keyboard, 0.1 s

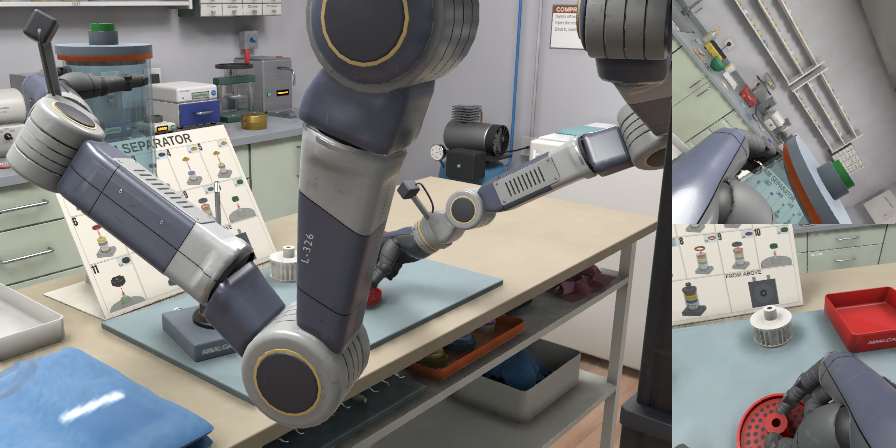R 42 473 1256, -59 77 -26, -39 1 92, 7, tips 15 32 124, 16 62 125, 6 45 63, -10 42 56, -22 41 51. L -282 90 931, 38 -12 92, 92 0 -39, 94, tips 14 7 124, 20 -101 125, 4 -102 126, -13 -102 122, -28 -103 103. Base. Camera 515, 0 28 96, 100 0 0

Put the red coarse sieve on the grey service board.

R> d1 f3 x7 L> x15
